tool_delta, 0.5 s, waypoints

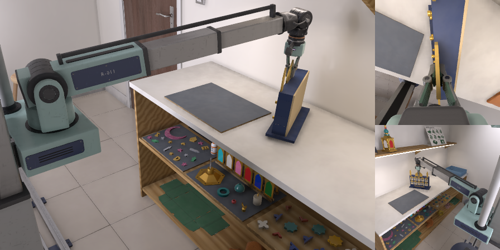R 431 567 1452, -2 100 0, 89 2 -45, 6. Base. Camera 801, 0 49 87, 100 -1 0

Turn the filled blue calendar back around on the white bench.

R508510484497501543494 B500500500
